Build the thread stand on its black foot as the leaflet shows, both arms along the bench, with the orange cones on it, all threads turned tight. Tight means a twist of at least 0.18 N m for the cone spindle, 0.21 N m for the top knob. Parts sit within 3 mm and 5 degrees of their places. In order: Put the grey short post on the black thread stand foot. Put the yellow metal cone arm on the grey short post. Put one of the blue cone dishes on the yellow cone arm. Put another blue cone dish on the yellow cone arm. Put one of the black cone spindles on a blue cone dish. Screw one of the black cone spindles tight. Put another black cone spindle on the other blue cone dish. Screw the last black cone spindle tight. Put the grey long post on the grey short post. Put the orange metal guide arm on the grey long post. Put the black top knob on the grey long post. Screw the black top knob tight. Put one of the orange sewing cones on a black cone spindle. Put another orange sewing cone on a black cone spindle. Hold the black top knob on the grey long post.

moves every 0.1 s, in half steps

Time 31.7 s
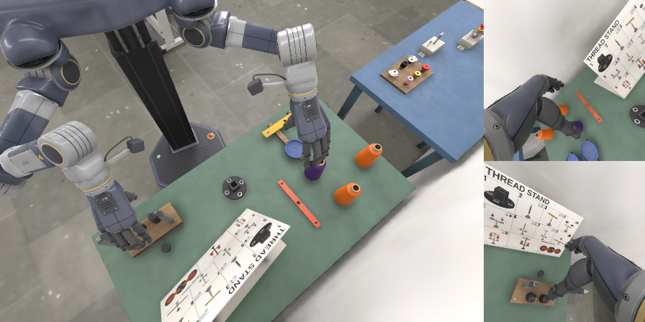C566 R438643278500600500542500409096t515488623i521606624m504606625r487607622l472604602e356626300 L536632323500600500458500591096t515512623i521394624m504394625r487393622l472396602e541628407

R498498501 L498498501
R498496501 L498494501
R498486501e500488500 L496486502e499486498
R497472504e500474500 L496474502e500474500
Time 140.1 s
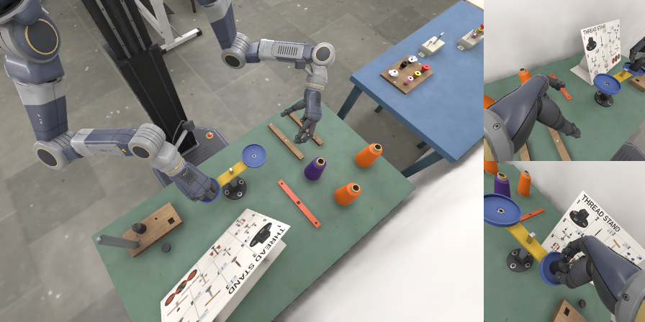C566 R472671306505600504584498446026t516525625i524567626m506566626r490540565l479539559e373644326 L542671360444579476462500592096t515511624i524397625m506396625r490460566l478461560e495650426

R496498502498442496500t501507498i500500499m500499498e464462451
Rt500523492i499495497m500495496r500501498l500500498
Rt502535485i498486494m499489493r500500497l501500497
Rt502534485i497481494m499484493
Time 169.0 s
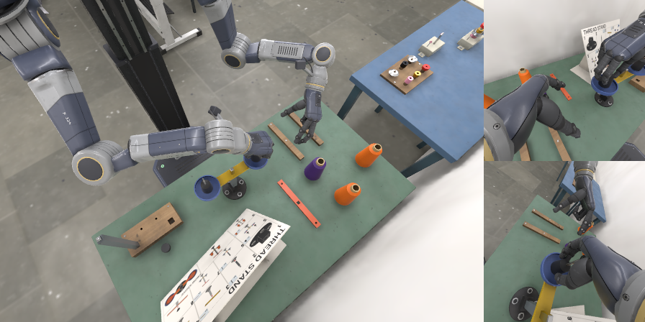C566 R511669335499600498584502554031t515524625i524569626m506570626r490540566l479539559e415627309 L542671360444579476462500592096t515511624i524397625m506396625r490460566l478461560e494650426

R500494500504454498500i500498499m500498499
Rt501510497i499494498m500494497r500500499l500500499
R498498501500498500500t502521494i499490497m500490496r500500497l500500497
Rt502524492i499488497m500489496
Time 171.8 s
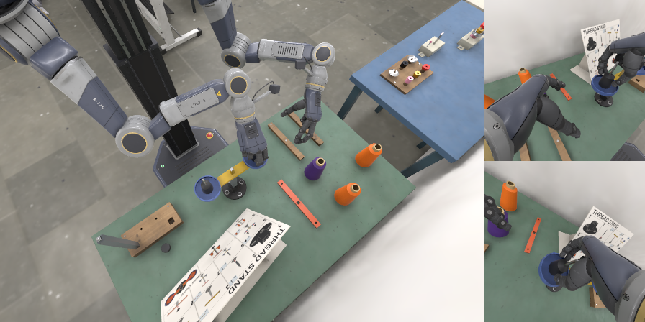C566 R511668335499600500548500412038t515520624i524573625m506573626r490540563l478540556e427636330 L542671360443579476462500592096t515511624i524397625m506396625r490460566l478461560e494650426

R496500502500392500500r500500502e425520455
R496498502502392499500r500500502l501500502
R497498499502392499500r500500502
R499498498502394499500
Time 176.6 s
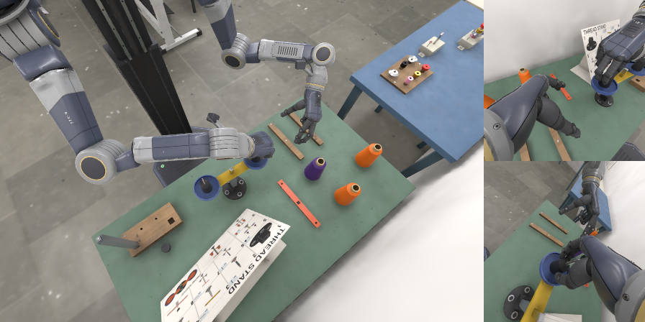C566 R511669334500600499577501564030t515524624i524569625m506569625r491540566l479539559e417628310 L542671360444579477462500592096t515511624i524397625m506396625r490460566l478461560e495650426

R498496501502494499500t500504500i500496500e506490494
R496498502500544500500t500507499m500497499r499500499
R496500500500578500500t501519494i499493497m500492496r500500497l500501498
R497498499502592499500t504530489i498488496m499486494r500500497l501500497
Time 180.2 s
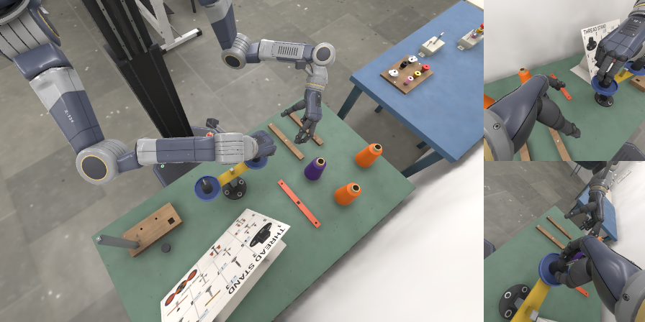C566 R512668334500600499572500569026t516526624i524567625m506567625r490540566l478539559e418625309 L542671360444579476462500592096t515511624i524397625m506396625r490460566l478461560e494650426

Rt502529489i498486495m499486494
Rt502527491i498486496r500500497l501500497
Rt502524491i498487496m500488495r500500497l501500498
Rt502523493i498488497m500489496l501500498
R498498501t501519494i499490497m500490497r500500497l500500498
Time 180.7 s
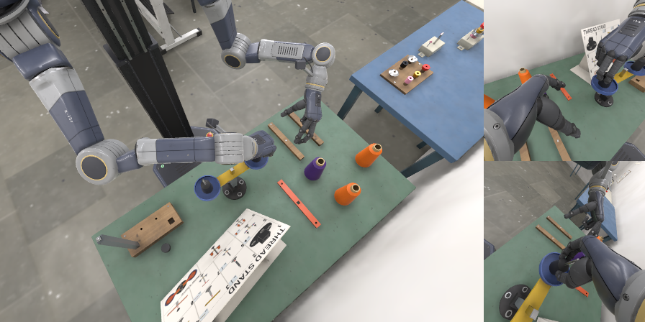C566 R512668334500600500573500569024t515527624i524566625m505566625r490540561l479539555e418626309 L542671360444579476462500592096t515511624i524397625m506396625r490460566l478461560e494650426

Rt501517495i499491498m500491497l500500498
Rt500514496i499493498m501493498r500501497l500500498
R498498501t500512497i499494499m501494498l500501498
R498498501500506500500t500510498
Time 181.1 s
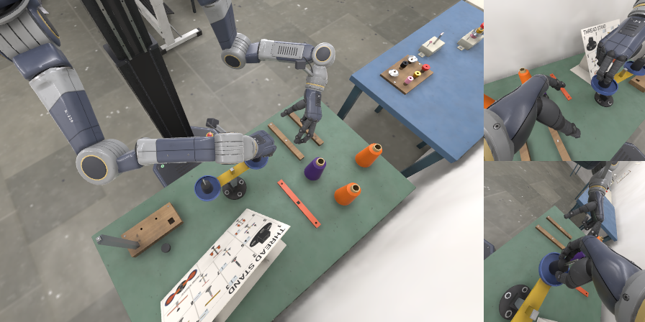C566 R512668334500600500573500569025t515527624i524566625m506566625r491541558l479540553e419625309 L542671360444579476462500592096t515511624i524397625m506396625r490460566l478461560e494650426

R498498501500542500500m500495498r499501499e478530519
R496500500500580500500i499495499r499501499l500501499
R496498502499596498500t502510498i499497499
R496498502499598498500m499496499r500501499l500501499
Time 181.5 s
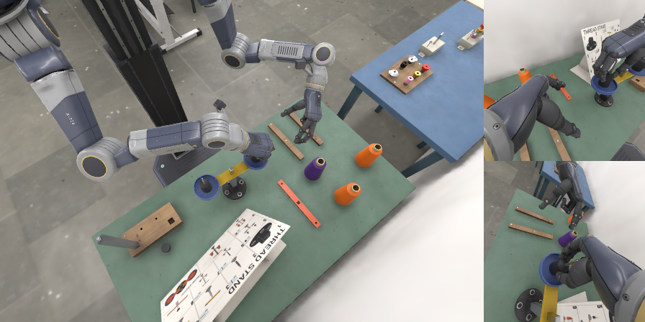C566 R512668334500600500599500516025t514526624i524566625m507566625r490541557l478541551e412633314 L542671360444579476462500592096t515511624i524397625m506396625r490460566l478461560e494650426

R498498501500600500500t503509498
R498498501500604500500r500502499
R499500503499606498500t502510498i499495499m500495498
R499500503497608499500t502511497m500494498
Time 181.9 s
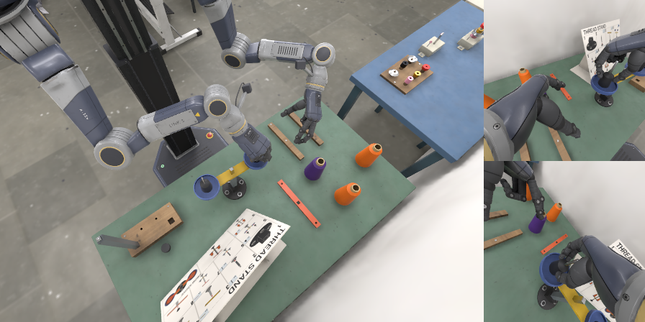C566 R512668334500600501581500441025t515526624i524566625m506566625r490543556l478542551e416639324 L542671360444579477462500592096t515511624i524397625m506396625r490460566l478461560e494650426

R498498501498608501500t502512497i499494498e578480539
R498498501498608501500
R498498501498610501500t502513497
R496498502500610500500t502514496i499493498m500493497
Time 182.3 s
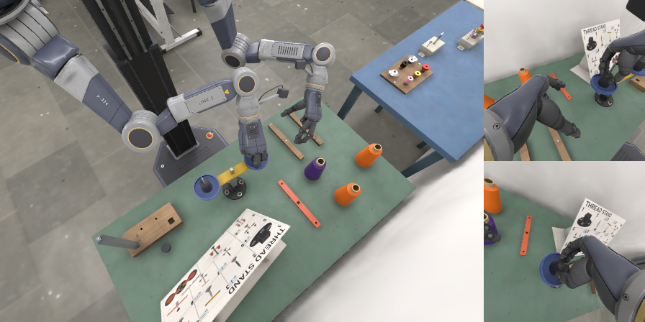C566 R512668334501600500510500401025t514527624i523566625m506566625r490543556l478542551e434633334 L542671360444579477462500592096t515511624i524397625m506396625r490460566l478461560e495650426

R496496502500608500500t501507499i500497500m500496499
R496496502498606501500t500499500i500500501m500500501
R495498503498584501500t500498500i500501500m500501500
R494498506500540500500t500497500i500503500m500503500
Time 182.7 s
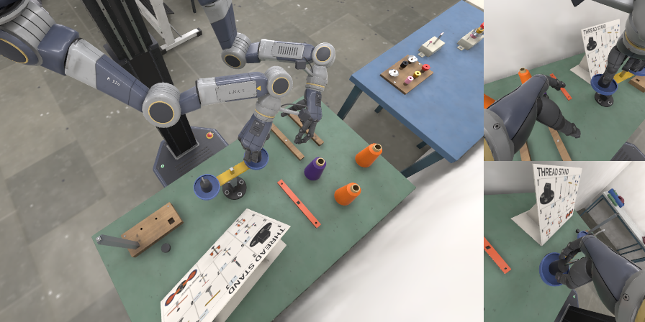C566 R512668334500600499445500417028t514524624i524568626m506568626r490543556l478542551e449622347 L542671360444579477462500592096t515511624i524397625m506396625r490460566l478461560e494650426

R496498500500490500500t501497500i500504499m500504499
R496498497500440500500t501496500i500505500m500506500r500499502l500499501e464536463
R496498497500408500500r500496504l501497503
R496500500500394500500m500502500r500499505l501498505
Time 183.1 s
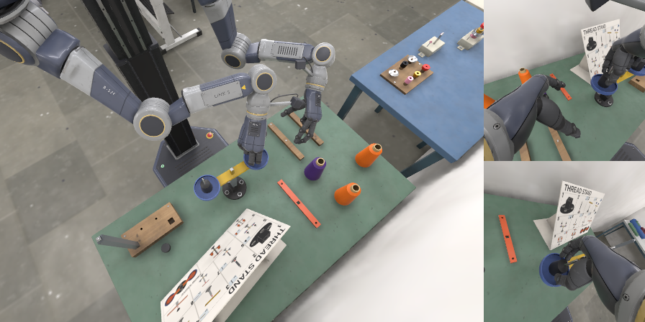C566 R512668334500600500492500400037t515521624i524573626m506574626r490541559l479539553e442628340 L542671360444579476462500592096t515511624i524397625m506396625r490460566l478461560e494650426

R496500502500392500500t500499500i500501500r500499503
R496500502500392500500r500501504l500500502e419538444
R496498502500392500500r500501503l500500502
R498498501500392500500r500501503
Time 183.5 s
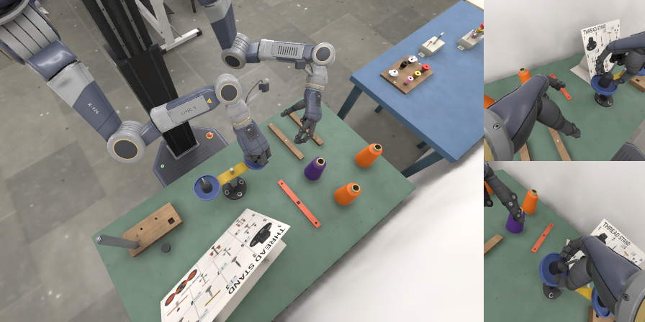C566 R512668335500600500569500427038t515520624i524573626m506574626r490542563l478539557e424637328 L542671360444579476462500592096t515511624i524397625m506396625r490460566l478461560e494650426

R498498501500392500500r500500502l500500502e433510457
R497498499500392500500
R497498499502394499500r500499501l500500502
R499498498502398499500r500499501l501500502
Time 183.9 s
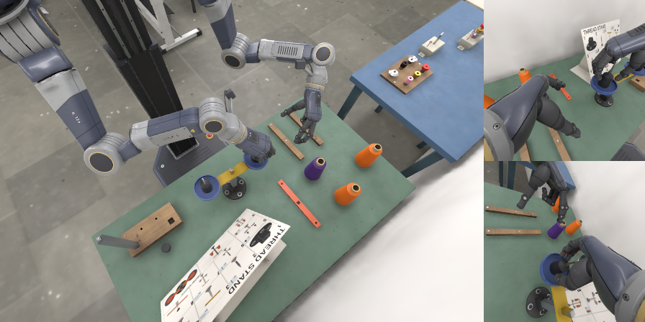C566 R512668335499600499600501501038t515520624i524573626m506574626r490541565l478539559e412637319 L542671360444579476462500592096t515511624i524397625m506396625r490460566l478461560e495650426

R499500498502400499500t500505500i500494500m500495500r500499501
R499500498502402499500
R498496496502408499500t500505500i500494500m500495500
R499494498502440499500t500504500i500496500m500495500
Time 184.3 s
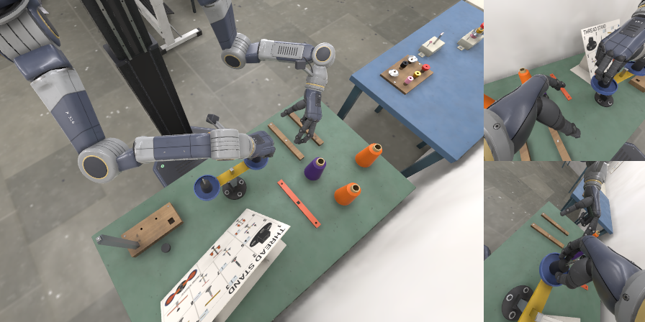C566 R512669334500600499579500561029t515525624i524568626m506569626r490540566l479539560e417629311 L542671360444579476462500592096t515511624i524397625m506396625r490460566l478461560e494650426

R500496500503484501500t500504499i500497499m500497499
R498498501501536502500t502518494i499491497m500492496r500500498l500500498e484510500
R496498500500576500500t503530489i498486495m500487494r500500497
R496498500500594500500t503527490i498488496m500488495r500500497l501500497
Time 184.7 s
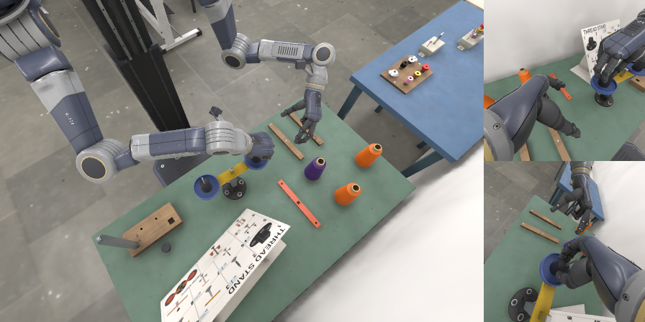C566 R512668334500600500593500536023t514527623i524565625m506567625r490540564l479539558e414631312 L542671360443579477462500592096t515511624i524397625m506396625r490460566l478461560e494650426

R498498501500600500500t504527491i498487496m499487495r500500497
R499498503499602498500t504525491r500500497l501501497
R498498501499602498500t504524492i498488497m499488496r500500497
R498498501500604500500t504520495i498490498m500490497r500500497l500500498
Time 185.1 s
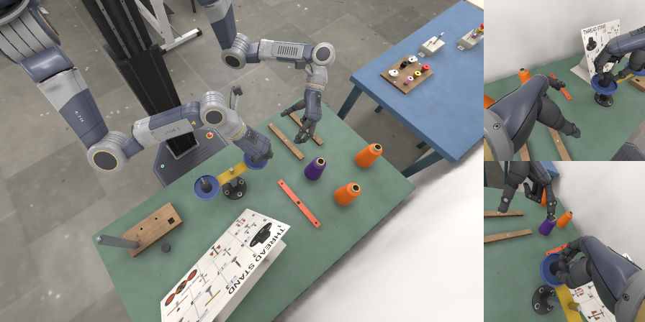C566 R512668335500600501592500460023t514528624i524565625m505567625r490540560l479540555e413638321 L542671360444579476462500592096t515511624i524397625m506396625r490460566l478461560e495650426

R497500499498608501500t503517495i498491497m500491497r500501497l500500498e563492541
R497500499498610501500t503514497i498493498m500493498l500500498
R499498498498610501500t502510497i499495498m500495498r500501498l500501498
R498498501499610503500t502509498i499495499
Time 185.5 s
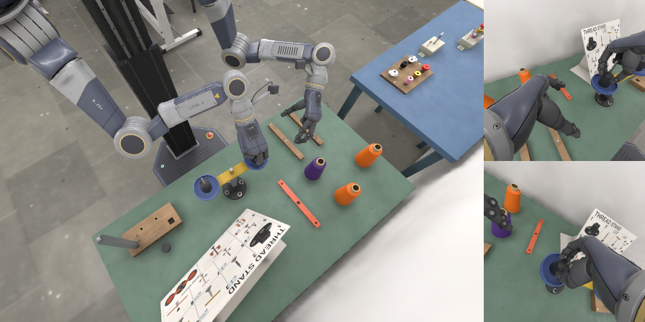C566 R512668334501600500532500405024t515527624i524565625m506567625r491541557l479540552e428635331 L542671360444579477462500592096t515511624i524397625m506396625r490460566l478461560e494650426

R496498502498610501500r499501498l500501499e587454555
R496498502498608501500t501505499i499497499m500497499r500501500
R496498500500604500500t500501500i500499500m500499500r500500501l500500501
R495498503500586500500t500499500i500501500m500501500l500499501
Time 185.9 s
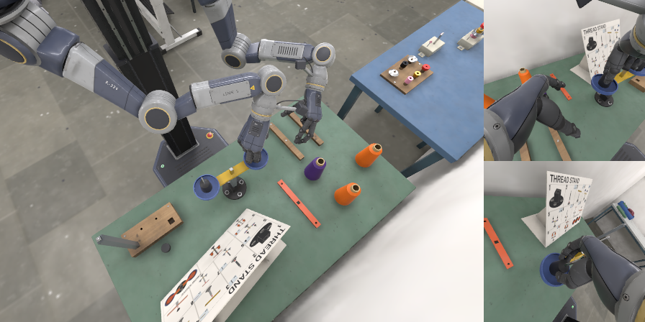C566 R512668334501600500454500411026t514525624i524566625m506567625r490542557l478541552e446625343 L542671360444579477462500592096t515511624i524397625m506396625r490460566l478461560e494650426

R495498503500546500500t500498500i500503500m500503500
Rt501497500i500504500m500504500
Rt501495500i500506500m500505500r500499502l501500501
Ri500505500l501499504
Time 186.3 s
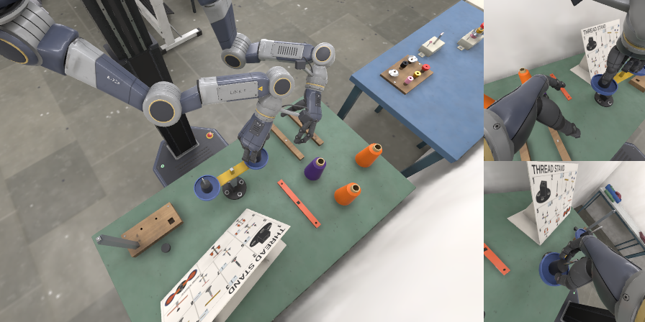C566 R512668334501600500443500418035t515521624i524571625m506572625r491541559l479540553e450620347 L542671360444579477462500592096t515511624i524397625m506396625r490460566l478461560e494650426

hold
Rr499501504
R496500502r499500504l500500502
R496502502501498502500l500500502
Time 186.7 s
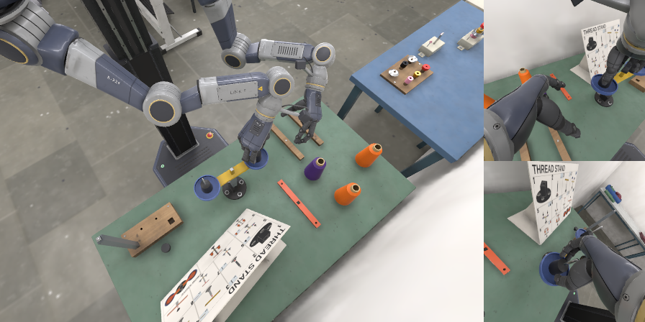C566 R512668335500600500444500417039t515520624i524573625m506573625r490541563l479539557e450621347 L542671360443579476462500592096t515511624i524397625m506396625r490460566l478461560e494650426

R497502499501464502500r500500502
R497500499500422500500r500500502l500500502
R495500498500400500500e432558442
R496498500500394500500r500500502
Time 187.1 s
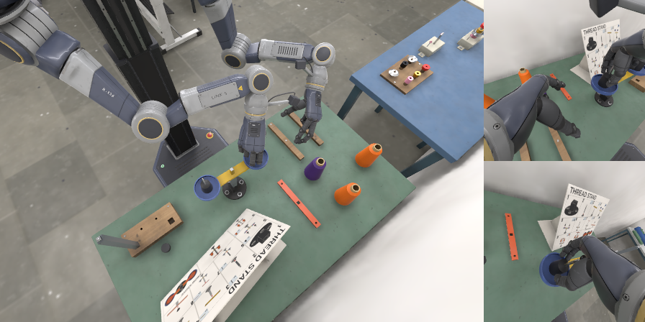C566 R512669334499600500500500400039t515520624i524573625m506573625r490541565l478539560e440629339 L542671360444579476462500592096t515511624i524397625m506396625r490460566l478461560e494650426

R496500502502394499500
R496498502502392499500e417534445
R496498502500392500500
R498498501500392500500
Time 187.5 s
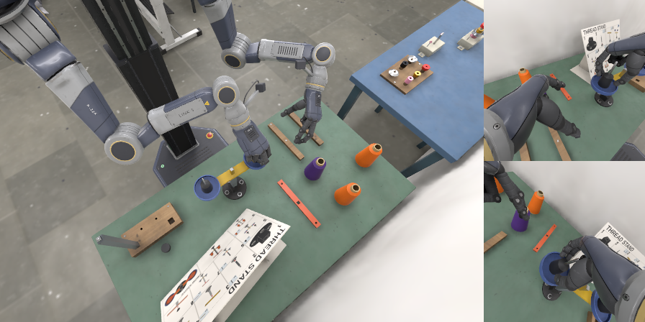C566 R511669335499600500574501433039t515520624i524573625m506573625r490541566l478539560e422637327 L542671360444579476462500592096t515511624i524397625m506396625r490460566l478461560e494650426

R498498501502392499500e437506457
R497498499502392499500
R498498496502396499500
R499498498502400499500
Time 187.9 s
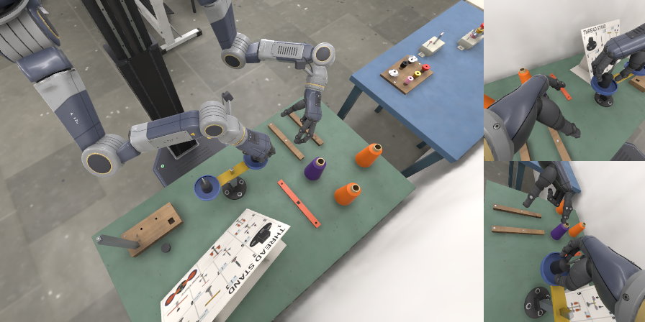C566 R511669335499600499600501508039t515520624i524573625m506573625r490541566l478539560e412637318 L542671360444579476462500592096t515511624i524397625m506396625r490460566l478461560e495650426

R499498498502402499500t500505500i500495500m501495500
R498498496503402501500
R499496498503418501500t500505500i500495500m500495500
R500496500504456498500t500504500i500496500m499500500
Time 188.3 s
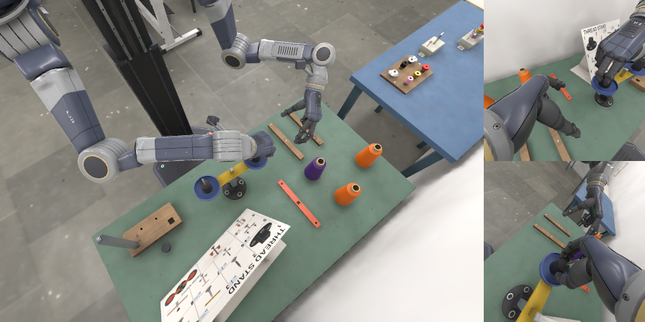C566 R512669335500600499574501567029t515524624i524568625m506568625r490541566l478539560e417628311 L542671360444579477462500592096t515511624i524397625m506396625r490460566l478461560e494650426

R498498501502502499500t500504500m500501500
R496498500500552500500t501509498i499495499m500495498r500500499l501500499e474516503
R496498500500584500500t502521494i498490497m500488496r500500497l501500497
R498498501500594500500t503519494
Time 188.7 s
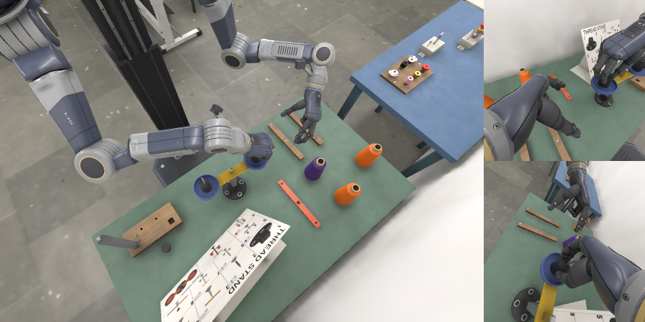C566 R511669335499600500596501530024t515527624i524566625m506567625r490541564l479539558e413631312 L542671360444579476462500592096t515511624i524397625m506396625r490460566l478461560e494650426

R498498501500594500500t503520494i499489497r500500497l501500497
R498498501498596501500t503522493m500489496r500500497l501501497
R498500501498602501500t503523492i498489496
R498500501497606499500t503524492i498487497m499487496r500500497l500500498
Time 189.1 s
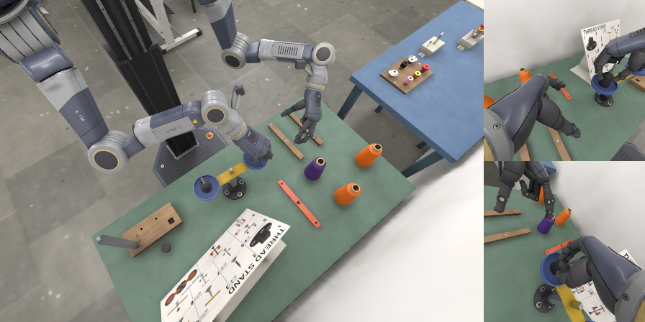C566 R511669335500600501590501456024t515528624i524566625m507567625r490541561l479540555e414638321 L542671360444579477462500592096t515511624i524397625m506396625r490460566l478461560e494650426

R498498501497608499500t503522493i498488497l500500498e566494541
R497498499498610501500t503521493m499488496r500501497l500500498
R497500499498610501500t502519494i498491497m500490497r500501497l500501498
R498500501499608503500t502515496i498493498m500492498
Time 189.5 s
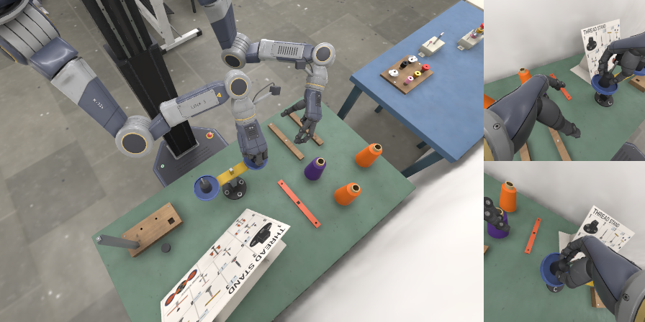C566 R512669334500600500528500404024t515527624i524565625m506567625r490541557l479540552e429635331 L542671360444579477462500592096t515511624i524397625m506396625r490460566l478461560e495650426

R496498502499608503500t501512497i499494498m500494498e587452555
R496498502498606501500t501506499i500497499m500497499
R496498500500602500500t500501500i501500500m500500499r500500501l500500501
R495498503500580500500t500499500i500501500m500501500
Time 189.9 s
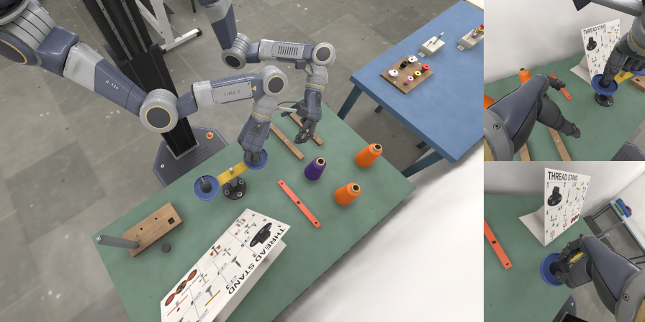C566 R512669334500600500451500413027t515526625i525566625m506568625r490541558l478541552e447624344 L542671360444579477462500592096t515511624i524397625m506396625r490460566l478461560e495650426

R495498503500540500500t500498500i500503500m500503500
R496500500500492500500t501497500i499504500m500503500
R496500497500442500500t501494500i499507500m500506500r500500502l500500501
R496498497500410500500t500495500m500504500l500500502e440554449
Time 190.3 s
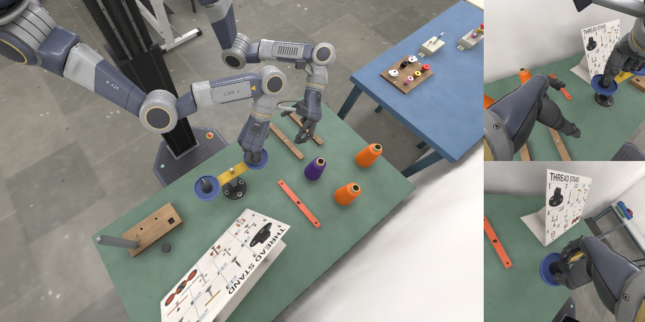C566 R512669334499600500469500405037t515521625i524572625m506573625r490541559l478541553e446624344 L542671360443579476462500592096t515511624i524397625m506396625r490460566l478461560e494650426

R496498500500396500500t500497500i500503500l501498503
R496500502500392500500r500500502l501498503
R498500501502392499500l501499503e418538442
R498498501502392499500r500500502
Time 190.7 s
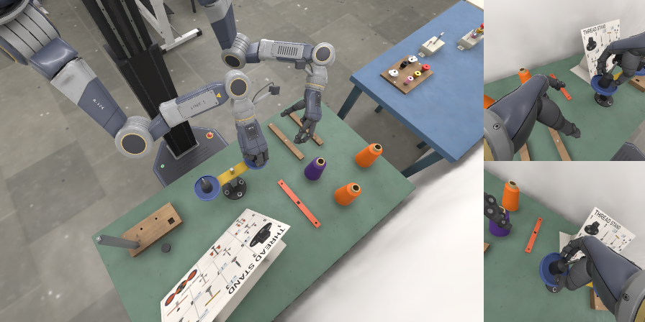C566 R512669334499600500550501413040t515519624i524574625m506574625r490541562l479539557e429635331 L542671360444579476462500592096t515511624i524397625m506396625r490460566l478461560e494650426

R496498502500392500500r500500502l500500502e421522452
R496498502500392500500r500500502l500500502
R497498499502392499500r500500502
R499500498502394499500r500500502l500500501e460484451
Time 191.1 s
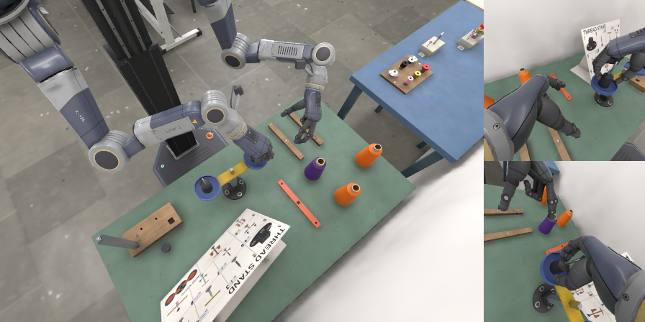C566 R511669335499600499598501479040t515519624i524574625m506574625r490541564l479539559e414638321 L542671360444579476462500592096t515511624i524397625m506396625r490460566l478461560e495650426

R499498498502398499500
R498498496502402499500t500505500i500495500m501496500r500499502
R499500498503402501500m501495500
R499498498503404501500t500505500i500495500m500495500
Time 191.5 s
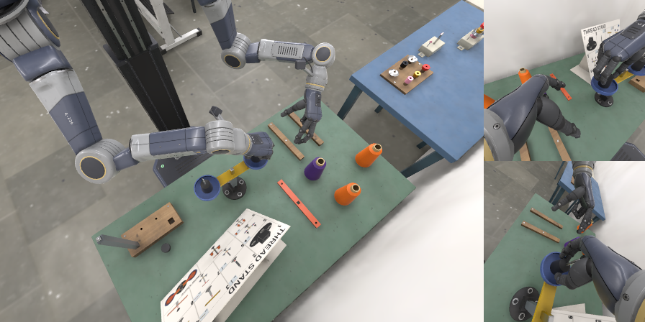C566 R511669335499600499585502552031t515523624i524570625m507570625r490540566l479539559e414630311 L542671360444579476462500592096t515511624i524397625m506396625r490460566l478461560e494650426

R500494500504436498500t500505500i500495500m500495500
R500494500504476498500t500502500i500499500m500499500
Rt501512497i499494498m500494498r500500499
R496498500500500500500t502525491i498488496m499489495r500500497l501501498
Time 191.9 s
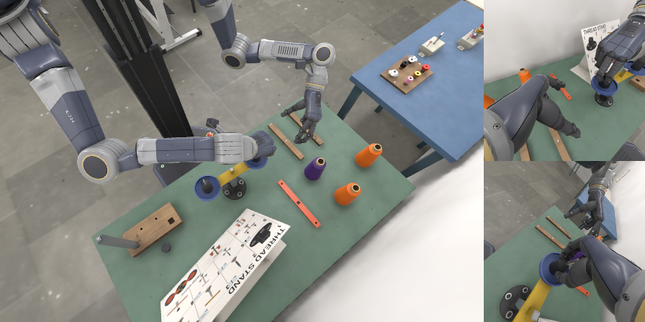C566 R512669335500600500573500568025t516526624i524567625m506567625r490540566l479539559e418627310 L542671360444579476462500592096t515511624i524397625m506396625r490460566l478461560e494650426

Rt503530488i498485495m499486494
R498498501500504500500t502528490i498486496r500500497l501501497
R498498501498536501500i498485496r500500497
R497500499498574501500t502525491i498486496m500487495r500500497l500500498
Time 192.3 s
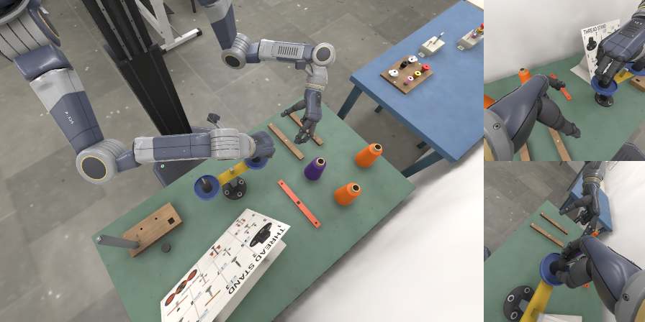C566 R512669334499600499585501552024t514528624i524566625m506566625r490540562l479540556e416628310 L542671359443579477462500592096t515511624i524397625m506396625r490460566l478461560e494650426

R496498502500592500500t503523492i499488496m500489496r500500497l500500498
R496496502500594500500t503519494i499490497m500491497r500500497l500500498
R498498501499596498500t503515496i499493498m500493498l500501498
R498500501499600498500t503514496r500501497l500501498e519522540
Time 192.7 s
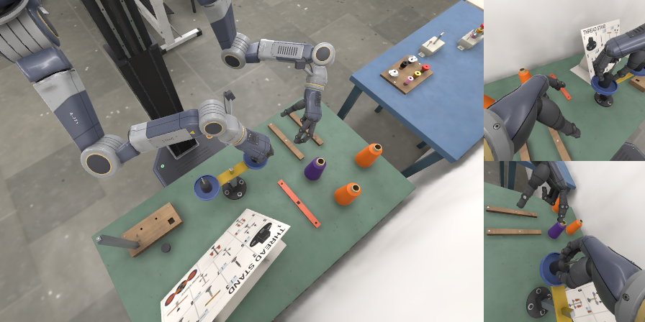C566 R511669335500600500598500482024t514527624i524566625m506567625r491540559l479540553e412636317 L542671360444579476462500592096t515511624i524397625m506396625r490460566l478461560e494650426

R498500501498604501500t503512497i499494499m500494498l500501498
R500498500498606501500
R498498501498608501500t503514496i498493498m500493497r499501499l500501499
R496498502498610501500t503515496i498492498e585474547
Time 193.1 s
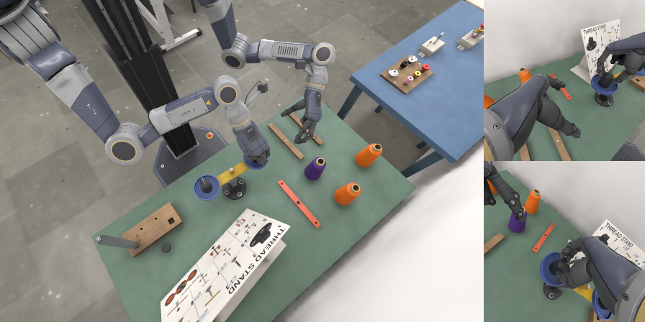C566 R512669335500600501554501416025t515527624i524566625m507567625r490541557l478542551e423637327 L542671360444579477462500592096t515511624i524397625m506396625r490460566l478461560e495650426

R496498502498610501500t503516496m499492498r499502499
R498498501498610501500t503518495i499491498m499492498
R496498502498608501500t502512497i499494498m500494498r500501500
R496498502499604503500t500503499i500498499m501499499r500499500
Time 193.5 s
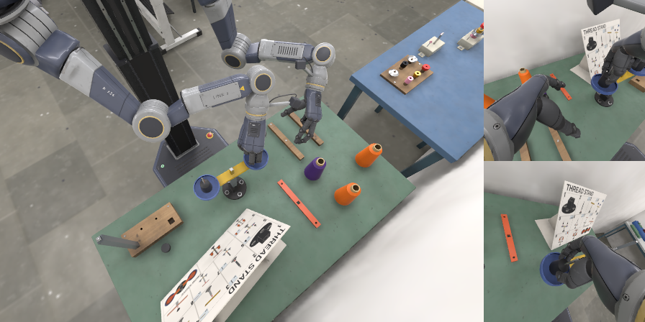C566 R512669334500600500474500403025t514527624i524566625m506567625r490543556l478542551e441629339 L542671360444579477462500592096t515511624i524397625m506396625r490460566l478461560e495650426

R496498502499592503500t500499500i500501500m501501500
R495498503500556500500t501498500i500503500m500502500r500499500
Rt502497500i499504500m500503500
R494498501500502500500t501495500i500505500m500505500r500500501l500499501
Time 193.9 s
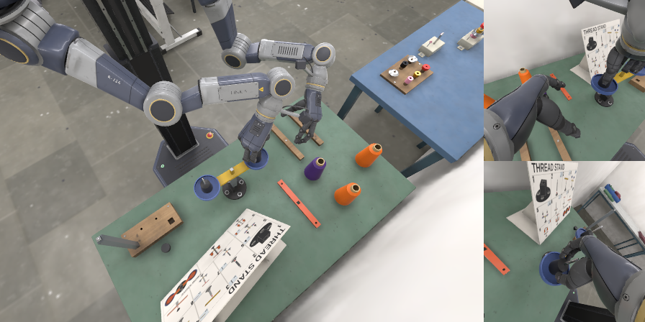C566 R512669335500600500443500418030t514524624i524569625m507569625r490541556l478542551e450620347 L542671360444579476462500592096t515511624i524397625m506396625r490460566l478461560e494650426

Ri500504500m500504500r500498503l501498503
Rr500499506l501497504
R498504501r500499504l501499505
R497508499499498498500m500501500r500500503
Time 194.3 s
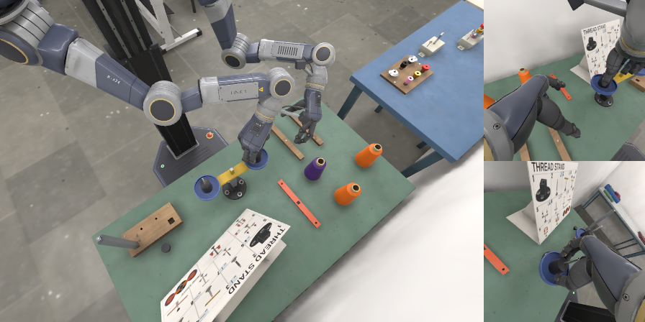C566 R512669335500600500443500418038t515520624i524573625m507573625r490540562l479539556e450620347 L542671360443579476462500592096t515511624i524397625m506396625r490460566l478461560e494650426

R496506497499470498500r500500502l500500503e480522479
R496502497500430500500r500500502
R495500498500406500500r500500502l500500502
R496498500500400500500r500500502
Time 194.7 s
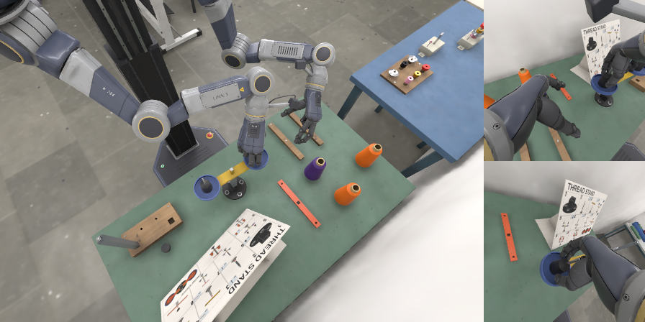C566 R511670334500600500495500400038t515520624i524573625m507574625r490540564l479539559e441629339 L542671360444579476462500592096t515511624i524397625m506396625r490460566l478461560e494650426

R496498502500402500500r500500502e430538443
R498500501500402500500
R498500501500400500500
R498498501500400500500t500501500i500499500m500498500
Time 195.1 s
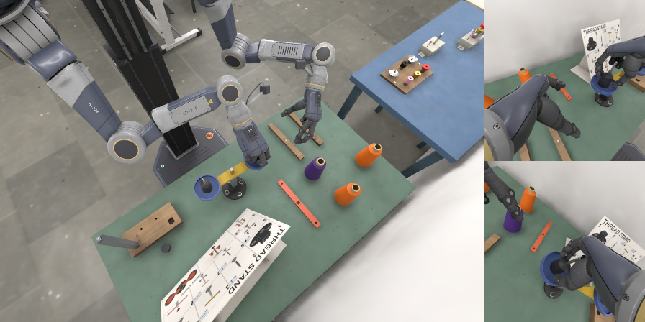C566 R512670335500600500566500425038t515520624i524573625m507574625r490540566l479539559e424637328 L542671360443579476462500592096t515511624i524397625m506396625r490460566l478461560e494650426

R496498502500402500500t500509500i500491500m500490500e434510459
R497498499500404500500t500511500i500489500m500488500
R498498496502432499500t500510500i500490500m500493500
R499498498502472499500t501509498i499497499m499498498r500501499
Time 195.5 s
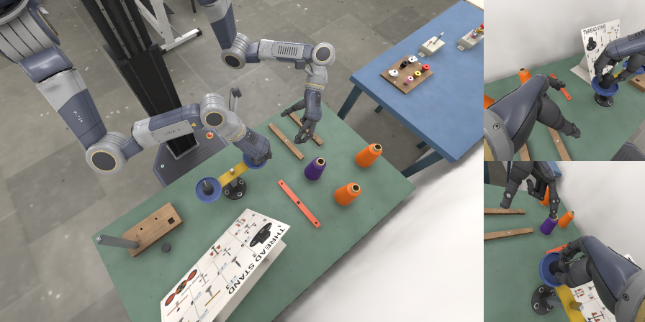C566 R511670335500600499596500474026t516525625i525566626m507566626r490540566l479539559e413638320 L542671360444579476462500592096t515511624i524397625m506396625r490460566l478461560e494650426

Rt501524491i498491496m499492495r500500497l500500498
Rt503537484i497484493m499485492l501500497
R497498499500502500500i497482494r500500497
Rt502536484i497479493m499482492r500500497l501501498
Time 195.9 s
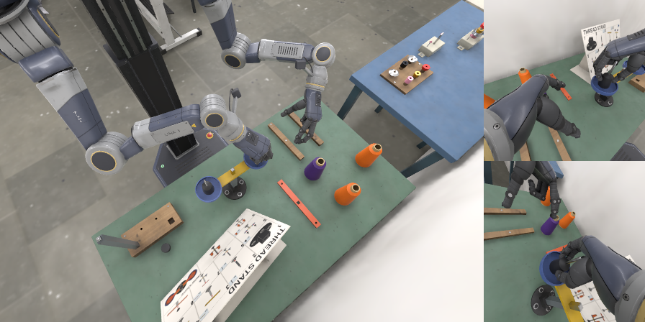C566 R511670334500600499596500474024t516528624i523568625m506566625r490540562l479540557e412638320 L542671360444579476462500592096t515511624i524397625m506396625r490460566l478461560e494650426

Rr500500497l500500498
Rr500500497l500500498
Rr500500497l500500498
hold
Rr500501498l500501498
